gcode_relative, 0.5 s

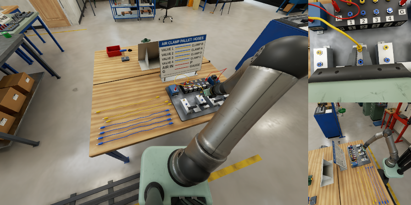R 515 -220 105, 51 16 -85, 29 -96 0, 14. Base. Head 0 55. Camera 5 150 713, 58 0 -82, 0 -100 0

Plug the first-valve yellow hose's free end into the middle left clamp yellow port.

G91 G1 X-0.1 Y0.0 Z-9.0 A0.0 B0.0 C0.0 S0.4
